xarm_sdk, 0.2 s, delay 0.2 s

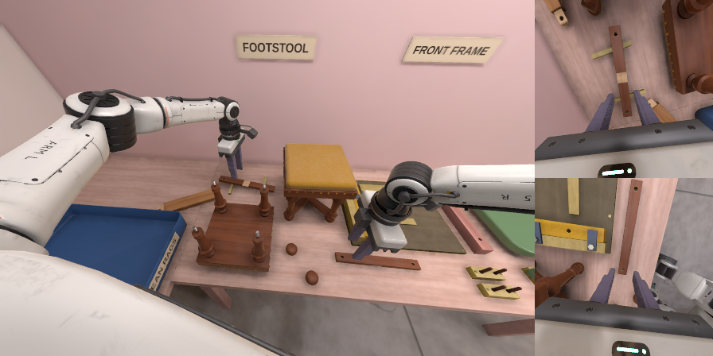R 425 -135 825, -1 0 -100, -97 -24 0, 42. L 598 318 813, -1 0 -100, -100 -8 1, 46. Base. Camera 146 27 1313, 66 23 -72, 33 -94 0
right.set_servo_cartesian([424.6, -134.7, 825.5, 179.8, 0.3, -75.9])
right.set_gripper_position(277)
left.set_servo_cartesian([598.5, 317.5, 812.9, 179.4, 0.1, -85.3])
left.set_gripper_position(308)
base.move(0.0, 0.0, 0.0)

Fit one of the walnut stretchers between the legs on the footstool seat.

right.set_servo_cartesian([425.6, -135.6, 808.0, 180.0, 0.2, -76.2])
left.set_servo_cartesian([598.3, 317.5, 812.3, 179.7, 0.1, -85.2])
